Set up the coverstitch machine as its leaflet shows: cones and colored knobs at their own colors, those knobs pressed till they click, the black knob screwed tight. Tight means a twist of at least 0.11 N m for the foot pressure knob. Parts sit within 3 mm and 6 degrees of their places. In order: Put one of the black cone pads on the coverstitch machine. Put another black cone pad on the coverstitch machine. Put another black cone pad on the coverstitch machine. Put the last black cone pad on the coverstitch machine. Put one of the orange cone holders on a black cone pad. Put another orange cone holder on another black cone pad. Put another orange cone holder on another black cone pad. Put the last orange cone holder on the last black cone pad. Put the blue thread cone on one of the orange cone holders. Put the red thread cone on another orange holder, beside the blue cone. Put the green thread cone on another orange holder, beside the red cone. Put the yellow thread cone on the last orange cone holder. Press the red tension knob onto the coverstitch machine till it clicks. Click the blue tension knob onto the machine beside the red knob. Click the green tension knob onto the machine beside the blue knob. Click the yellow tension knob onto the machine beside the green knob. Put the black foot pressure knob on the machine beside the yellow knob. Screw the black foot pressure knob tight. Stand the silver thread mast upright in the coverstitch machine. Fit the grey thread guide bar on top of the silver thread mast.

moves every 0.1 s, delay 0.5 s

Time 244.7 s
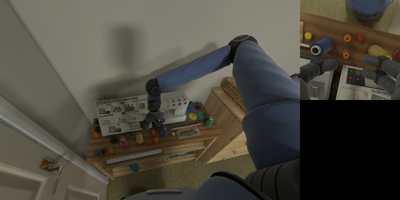C545 R498681356500600499406499467051t500463660i515536662m485536662e589551379

R436503492501503501500e440510499
R440505492500503501500e447513497
R444502493500503501500e450508495
R452503493
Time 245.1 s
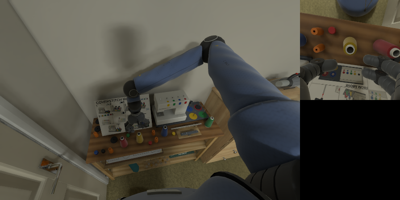C545 R475681353500600499404500473051t500463660i515536662m485536662e568553383

R460502494501501501500
R470502494501501501500
R478502495
R488500497
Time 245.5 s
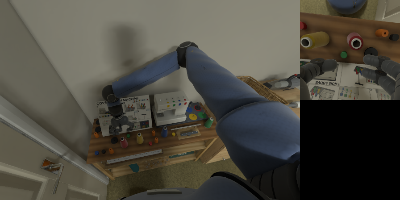C545 R445685351500600499402500478051t500463660i515536662m485536662e536559382

hold
hold
R500499499500501500500
R499499499
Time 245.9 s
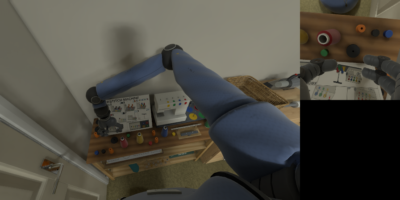C545 R431686348500600499402500480051t500463660i515536662m485536662e526561380

hold
hold
hold
R500507500
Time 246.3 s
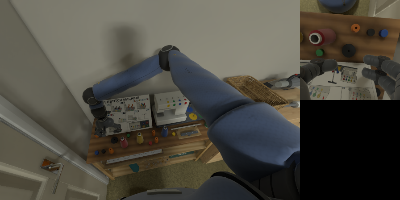C545 R428686348499600500402499480051t500463660i515536662m485536662e523562380

R501516501
R501523501e501514499
R501527501e499516498
R501530501e498520497
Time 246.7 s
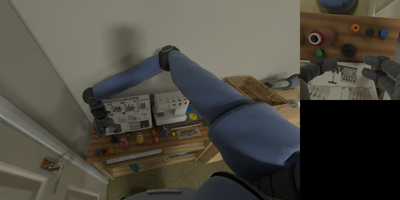C545 R428686348499600500402499481051t500463660i515536662m485536662e523562379

R500531500e499522497
R500529500e500521497
R500525500e500518497
R500521499e499515497
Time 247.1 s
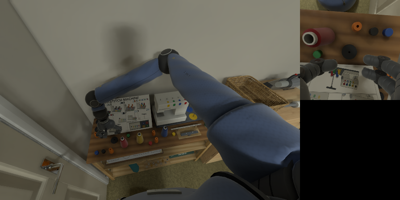C545 R428694349499600499402499481051t500463660i515536662m485536662e523566379

R500517499
R499509498
hold
hold
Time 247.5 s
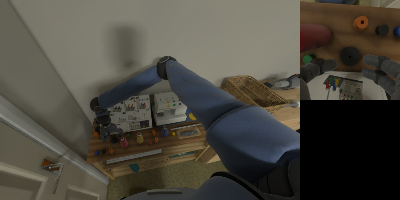C545 R429707349500600499402499481051t500463660i515536662m485536662e522574378

hold
R500503500
R500507500
R500508499
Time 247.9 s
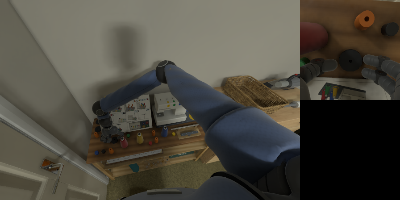C545 R429714349499600499402499481051t500463660i515536662m485536662e521579377

R499506499
R499503499
hold
hold
Rt500505498i500495498m500495498
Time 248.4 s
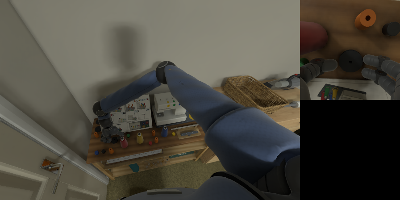C545 R429715350499600499402499481051t500463660i515536662m485536662e521580377

hold
Rt500504499
Rt500502500i500495500m500495500
Rt500499501i500499500m500498500
Rt500501500i500497499m500497499
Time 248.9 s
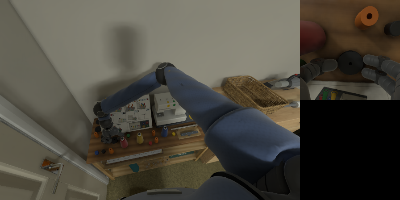C545 R429717350499600500402499481051t500463660i515536662m485536662e521582376

Rt500505498i500496498m500496498
Ri500497498m500497498
Rt500506497i500496499m500496499
hold
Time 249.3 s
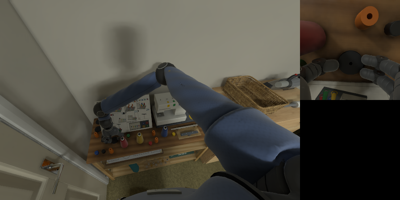C545 R429717350499600500402499481043t500466659i515531661m485532661e521582376

R500495499t500505497
R500487499i500495498m500495498
R502476501
R506466504501501500500e510476507
R513456507500502500500e518470509
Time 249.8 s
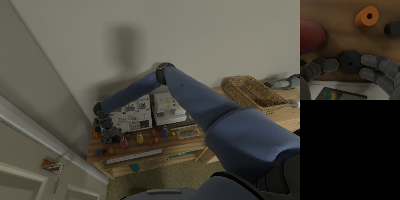C545 R429717350499600500402499481043t500465659i515531660m485531660e521582376

R520448509500503500500e526465510
R530446510500504500500e535464510
R542452509499504499500e545468509
R552460507499505499500e554474507
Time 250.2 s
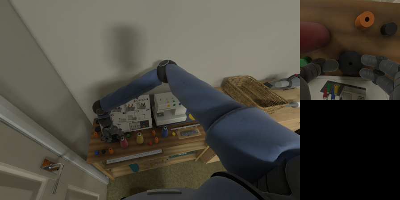C545 R430708351499600500402499481043t500465659i515531660m485531660e524575378

R558467505499505499500e559477505
R561474503499505499500e562481502
R562477502499506499500e566483498
R563477503499507499500e568483494
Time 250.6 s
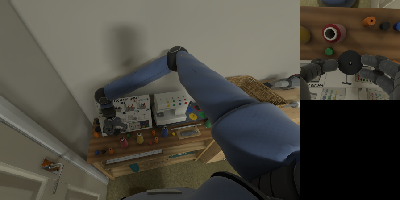C545 R443687355498600501401498486043t500465659i515531660m485531660e539560382

R564480501499507499500e570486490
R564479502500506499500e570485486
R564479504500506498500e568487482
R563480507499507498500e570486478
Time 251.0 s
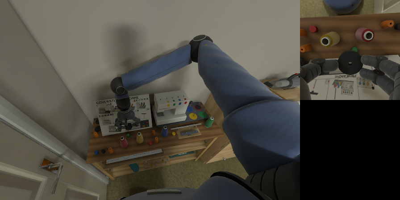C545 R465676356498600501400498493043t500465659i515531660m485531660e558553383

R562480511499507499500e572489472
R561480516500507499500e569488469
R561482519500508499500e566491465
R558480524500508499500e562491463
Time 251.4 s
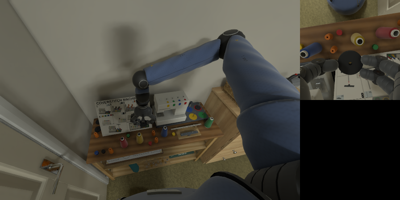C545 R492667358498600501400498503043t500465659i515531660m485531660e588546379

R557482528499507499500e554495463
R555481532499507499500e548495464
R554483534500508499500e541495466
R553484535501508499500
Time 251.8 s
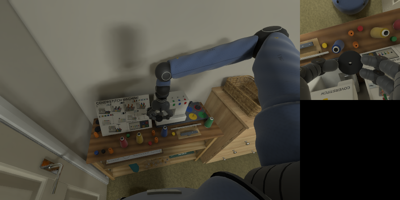C545 R522658365498600501401498515043t500465659i515531660m485531660e624539364

R552483536501507499500
R552483536500507499500
R552483536500507499500e520498478
R553483536501507499500e517497480
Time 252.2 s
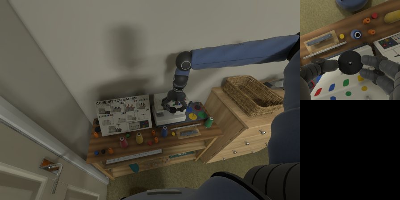C545 R546651378498600500403498526043t500465659i515531660m485531660e645536349

R552483536501506499500e513499484
R552488537501506499500e510501488
R551495539501506498500e505500494
R544511538501506498500e498496502
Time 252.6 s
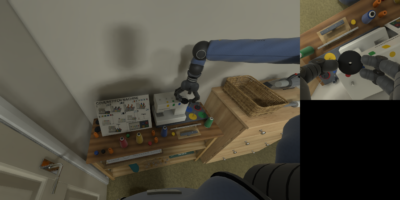C545 R568645394498600499407498536043t500465659i515531660m485531660e657536337

R533531535501506499500e492502510
R519547528501505499500e488511516
R504559518501505499500e486520519
R493562511502504499500e486524519
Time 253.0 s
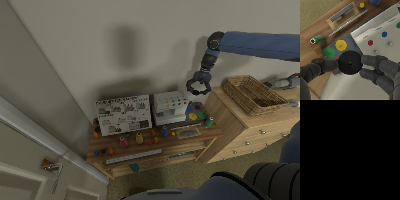C545 R588640408498600499410498543043t500465659i515531660m485531660e661536332

R488560507502504499500e484525520
R488553504e487528516
R488546502502502500500
R490536502
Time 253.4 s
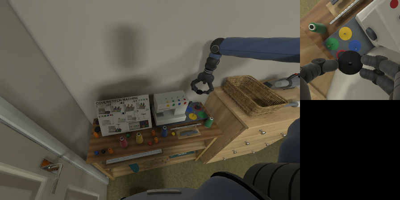C545 R601655422498600499414499550043t500465659i515531660m485531660e659536335

R492527502
R494517501
R496507499
hold
